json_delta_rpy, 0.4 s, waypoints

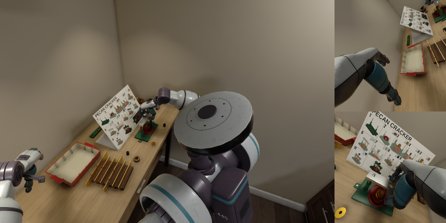R 695 -256 136, 1 1 -100, 93 36 1, 14, tips 25 35 133, 26 81 135, 9 56 79. L 640 448 281, 27 13 -95, -80 59 -15, 119, tips 21 14 152, 30 -130 154, 6 -130 154. Base. Camera -61 406 1011, 51 -59 -63, -73 -68 6

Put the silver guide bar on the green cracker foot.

{"right": {"position": {"x": 0.2, "y": -0.2, "z": -24.2}, "rotation": {"roll": 0.9, "pitch": 0.4, "yaw": 0.0}, "grip": 0.00, "thumb": {"thumb_x": 1.9, "thumb_y": 13.2, "thumb_z": -5.0}, "index": {"index_x": 1.9, "index_y": -12.3, "index_z": -5.1}, "middle": {"middle_x": 0.0, "middle_y": -0.5, "middle_z": 0.4}}, "left": {"position": {"x": -0.1, "y": 0.0, "z": 0.0}, "thumb": {"thumb_x": -0.1, "thumb_y": -0.1, "thumb_z": 0.0}, "index": {"index_x": 0.0, "index_y": 0.1, "index_z": 0.0}, "middle": {"middle_x": 0.0, "middle_y": 0.1, "middle_z": 0.0}}, "base": {"forward": -0.1, "left": -0.1, "turn_left": 0.0}}
